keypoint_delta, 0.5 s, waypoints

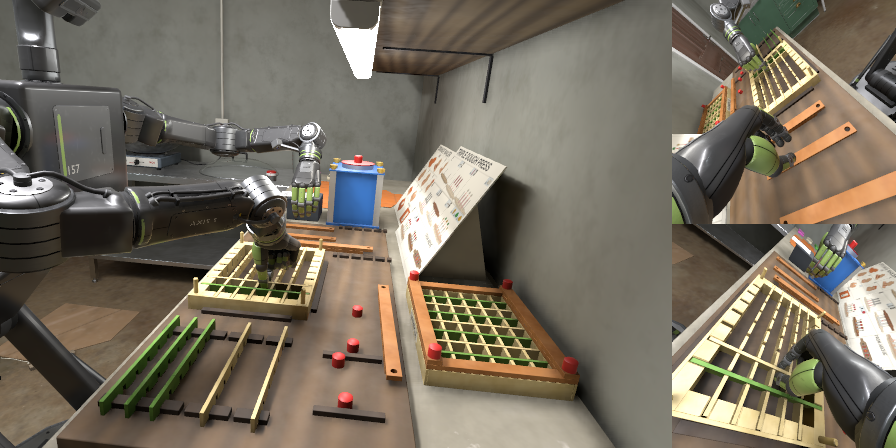R -111 345 738, -5 100 5, 18 -4 98, 0, tips 15 38 124, 16 57 125, 7 45 63, -10 43 56, -22 42 51. L -81 296 1103, 0 100 -1, 7 1 100, 17, tips 15 -31 124, 21 -63 126, 5 -63 126, -13 -63 121, -27 -66 109. Base. Camera 1232, 2 28 96, 100 -7 0

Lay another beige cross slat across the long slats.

R497474480499500495508499507t500493500i499506500m499499509r500498507l501498506 L500500500500500496501500505t500500500i500500500m500499500r500501500l500501500
